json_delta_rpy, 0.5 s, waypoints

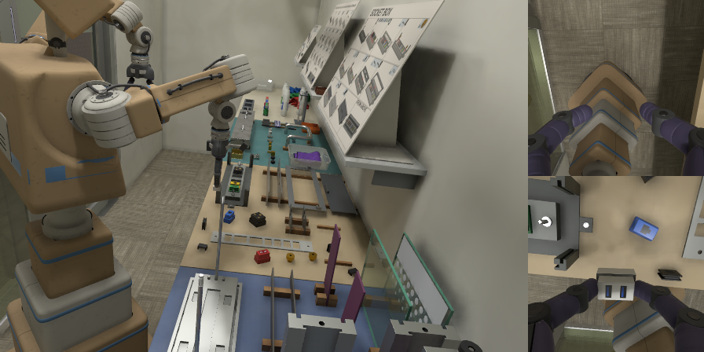R 419 -136 123, 1 -1 -100, -66 -75 0, 28, tips 0 -23 145, 0 22 146. L 346 236 282, 0 0 -100, 71 -70 0, 45, tips 0 31 146, 0 -31 146. Base. Camera -256 -967 627, 67 62 -40, 71 -69 12

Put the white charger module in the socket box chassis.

{"right": {"position": {"x": 2.8, "y": -3.5, "z": 40.9}, "rotation": {"roll": 0.2, "pitch": 0.4, "yaw": -18.6}, "grip": 0.11, "thumb": {"thumb_x": 0.0, "thumb_y": 14.7, "thumb_z": -5.8}, "index": {"index_x": 0.0, "index_y": -23.2, "index_z": -8.3}}, "left": {"position": {"x": -0.1, "y": 0.0, "z": 0.1}, "thumb": {"thumb_x": 0.0, "thumb_y": 0.2, "thumb_z": 0.0}, "index": {"index_x": 0.0, "index_y": -0.5, "index_z": 0.1}}, "base": {"forward": 0.0, "left": 0.1, "turn_left": 0.0}}
